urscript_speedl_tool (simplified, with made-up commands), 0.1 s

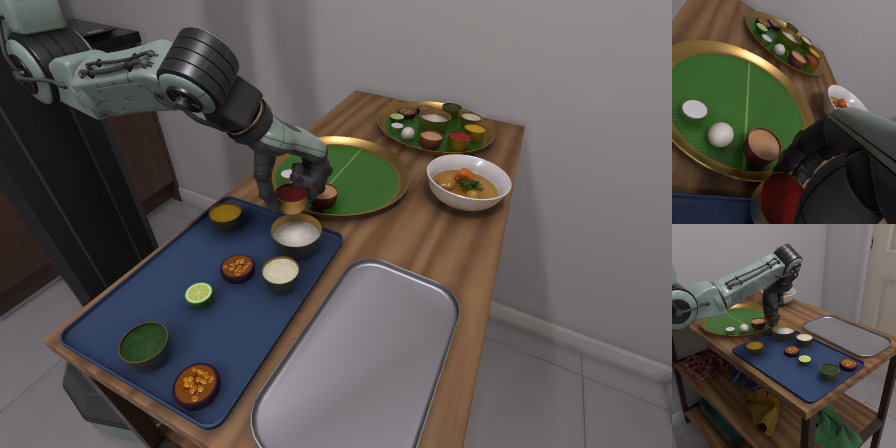R -63 371 502, -1 100 -1, 80 1 60, 49, tips 19 21 149, 31 89 150, 9 89 150, -13 51 68. Base. Camera 456, 2 65 76, 100 -4 0

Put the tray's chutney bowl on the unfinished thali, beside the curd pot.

speedl(in_tool([-0.014, 0.230, -0.003, -0.03, 0.03, -0.29]), a=5)
rq_move(180)
set_thumb([0.000, 0.000, 0.000])
set_index([0.000, 0.000, 0.000])
set_middle([0.000, 0.000, 0.000])
set_ring([0.000, 0.000, 0.000])
set_base([0.000, 0.000, 0.00])
